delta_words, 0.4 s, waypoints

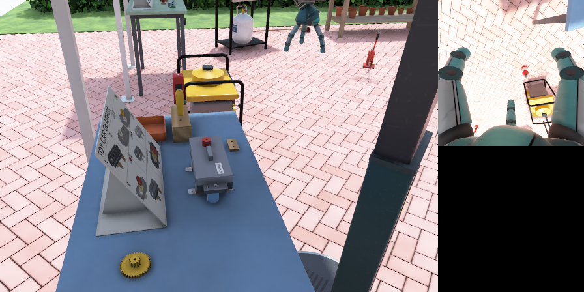R 362 433 1472, 0 100 0, -81 0 59, 148, tips 0 -84 153, 73 42 153, -73 42 153. Base. Camera 727, 1 54 84, 100 -1 0

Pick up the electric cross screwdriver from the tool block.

R right 2 up 2 near 3 tipaway 0 B578504561
